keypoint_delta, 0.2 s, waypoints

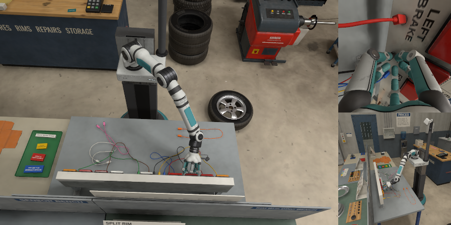R 182 1381 432, -14 54 -83, -66 -68 -33, 23, tips 0 -22 146, 15 -8 144, 11 14 144, -10 15 144, -21 -3 146. Base. Camera 2393, 3 84 54, 100 -4 0

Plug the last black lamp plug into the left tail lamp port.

R500489523515518510483486494t500489501i515498503m508512503r491511502l490493501 B500500500
